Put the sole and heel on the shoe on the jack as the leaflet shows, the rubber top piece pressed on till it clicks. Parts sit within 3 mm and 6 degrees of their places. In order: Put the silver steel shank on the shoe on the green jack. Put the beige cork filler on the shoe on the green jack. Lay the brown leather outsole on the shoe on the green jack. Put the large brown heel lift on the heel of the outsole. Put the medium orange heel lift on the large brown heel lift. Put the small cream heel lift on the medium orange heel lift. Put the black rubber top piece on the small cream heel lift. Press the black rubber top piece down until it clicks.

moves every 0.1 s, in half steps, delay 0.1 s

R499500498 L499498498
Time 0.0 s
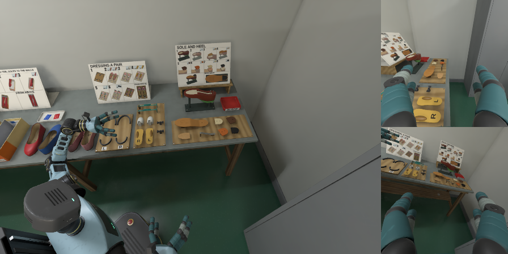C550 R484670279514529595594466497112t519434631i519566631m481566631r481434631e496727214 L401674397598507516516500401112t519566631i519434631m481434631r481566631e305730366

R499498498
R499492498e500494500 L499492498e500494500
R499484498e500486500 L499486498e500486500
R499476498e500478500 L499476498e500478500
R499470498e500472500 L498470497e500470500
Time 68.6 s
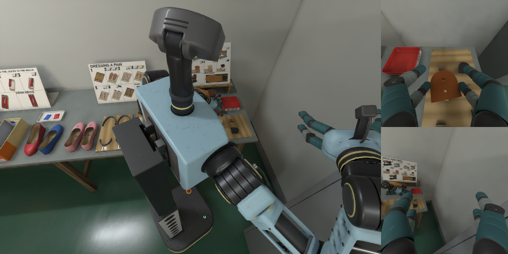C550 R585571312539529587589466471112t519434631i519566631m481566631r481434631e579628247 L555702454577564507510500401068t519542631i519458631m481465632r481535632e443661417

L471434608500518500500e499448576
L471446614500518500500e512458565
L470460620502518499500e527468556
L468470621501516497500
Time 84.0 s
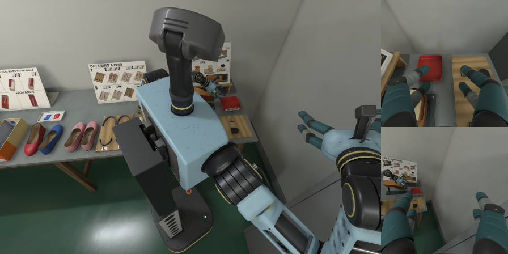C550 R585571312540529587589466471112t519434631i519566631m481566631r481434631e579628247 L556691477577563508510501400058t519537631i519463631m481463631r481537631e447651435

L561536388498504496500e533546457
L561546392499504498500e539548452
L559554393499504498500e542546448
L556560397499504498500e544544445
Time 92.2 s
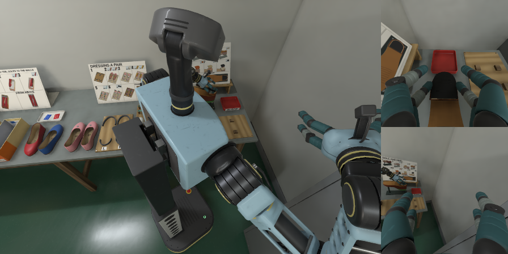C550 R585571312539529587589466471112t519434631i519566631m481566631r481434631e579628247 L543695497578561509512500401059t519538631i519462631m481469633r481530632e447648439

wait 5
Lm500504500r500497500
Lm500499500r500499500
Lt500502500i500498500m500498500r500502500
Lt500505500i500495500m500496500r500504500
L499498498t500505500i500495500m500490499r500512499
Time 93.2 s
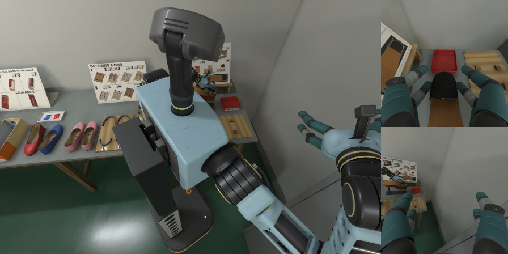C550 R585571312539529587589466471112t519434631i519566631m481566631r481434631e579628247 L543695497578561509512500401061t519539631i519461631m481467633r481532633e447648439

Lt500501500i500499500m500490498r500510499
Lm500494498r500506499
Lm500499499
L499490498
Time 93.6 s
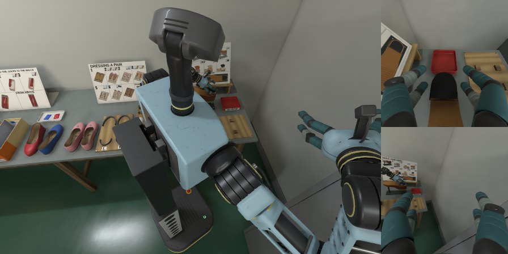C550 R585571312539529587589466471112t519434631i519566631m481566631r481434631e579628247 L543695497578561509512500401067t519541631i519459631m481458632r481541632e447648439

L499476498
L497472499
hold
L498492496
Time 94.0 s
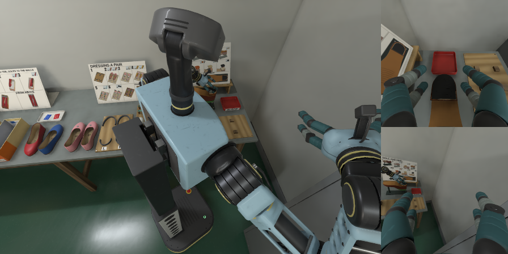C550 R585571312539529587589466471112t519434631i519566631m481566631r481434631e579628247 L543692497578561509512500401066t519541631i519459631m481459632r481541632e446647439

hold
L499498498
hold
Lt500494500i500506500m500505499r500495499
Lt500488500i500512500m500511499r500489499
Lt500488500i500512500m500511500r500489500
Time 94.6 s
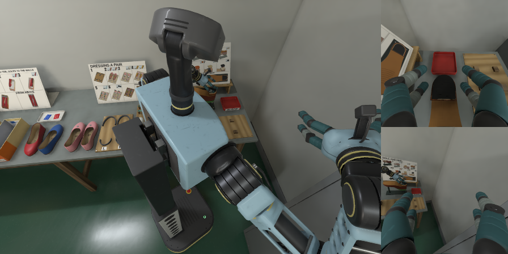C550 R585571312539529587589466471112t519434631i519566631m481566631r481434631e579628247 L543691497578561509512500401060t519538631i519462631m481461631r481539631e446646439

Lt500488500i500512500m500512500r500488500
Lt500488500i500512500m500512500r500488500
Lt500489500i500512500m500512500r500488500
Lt500495500i500505500m500505500r500495500
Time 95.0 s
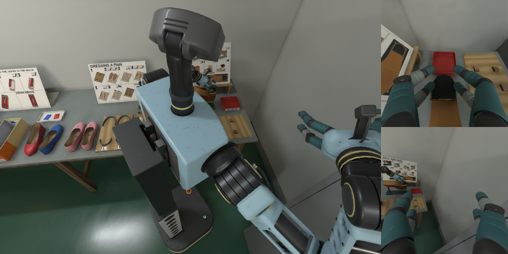C550 R585571312539529587589466471112t519434631i519566631m481566631r481434631e579628247 L543691497578561509512500401029t519522631i519477631m481475631r481524631e446646439

Lt500497500i500505500m500505500r500495500
Lt500497499i500504499m500504499r500496499
Lt500492497i500512496m500512496r500488496
Lt500498499i500504499m500504499r500496499
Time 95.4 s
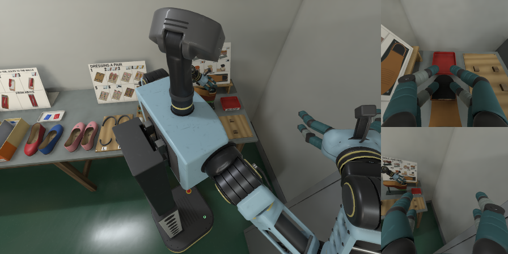C550 R585571312539529587589466471112t519434631i519566631m481566631r481434631e579628247 L543691497578561509512500401017t519516631i519483631m481482631r481518631e446646439

L499502498t500502501i500498501m500499501r500501501
L500508500
L498512501
L498512501
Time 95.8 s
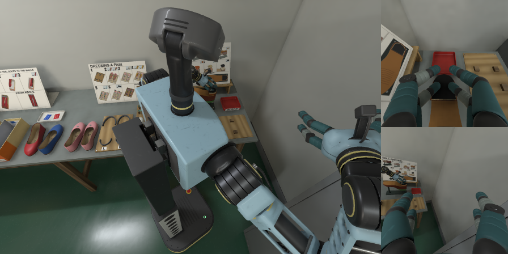C550 R585571312539529587589466471112t519434631i519566631m481566631r481434631e579628247 L544692497578561509512500401016t519516631i519484631m481484631r481516631e446647439

L498510501
L500510500
L500510500
hold
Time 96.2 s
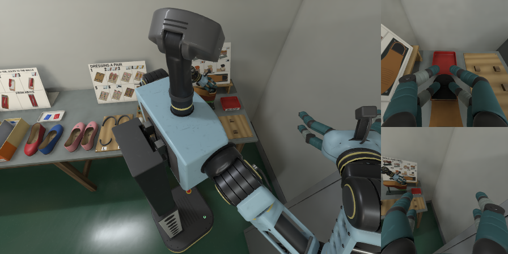C550 R585571312540529587589466471112t519434631i519566631m481566631r481434631e579628247 L544693498579561509512500401017t519517631i519483631m481484631r481516631e447647439

Lm500499501r500501501
hold
Lm500498501r500502501
hold
L500502500t500512500i500488500m500485500r500515500
L500486500t500521500i500479500m500472499r500528499
L501466493t500519500i500481500m500469499r500531499
L503442479500500500500m500481499r500517499
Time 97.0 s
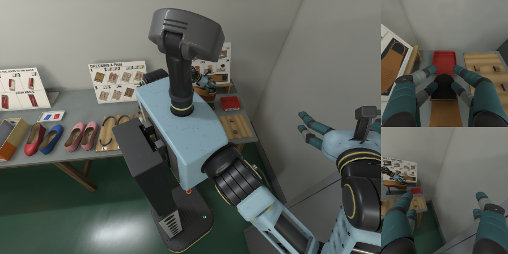C550 R585571312539529587589466471112t519434631i519566631m481566631r481434631e579628247 L544692498578562509512500401037t519527631i519474631m481473631r481527631e447647439

L507438452m500498500r500502500e468478502
L518448422m500505501r500495501e466484494
L523464402
L528476393
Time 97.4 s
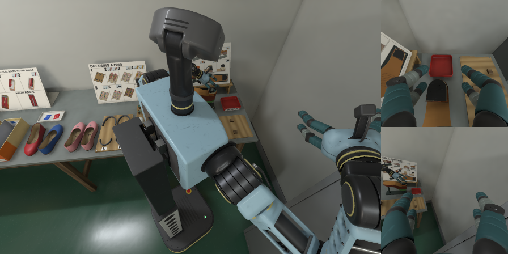C550 R585571312539529587589466471112t519434631i519566631m481566631r481434631e579628247 L545683491578562510512500401059t519538631i519463631m481458631r481541631e441643440

L526484398m500502500
L522488409
L518490427
L512492443
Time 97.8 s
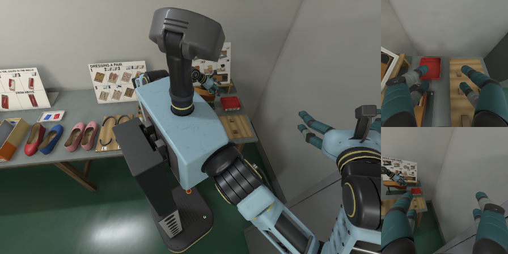C550 R585571312539529587589466471112t519434631i519566631m481566631r481434631e579628247 L550680474578562510512500401059t519538631i519463631m481461631r481538631e437642438

L508496462
L504498480
hold
hold
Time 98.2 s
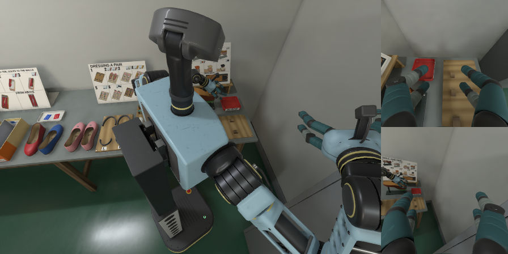C550 R585571312540529587589466471112t519434631i519566631m481566631r481434631e579628247 L552679466578562510512500401059t519538631i519462631m481462631r481538631e437644436

hold
hold
hold
hold
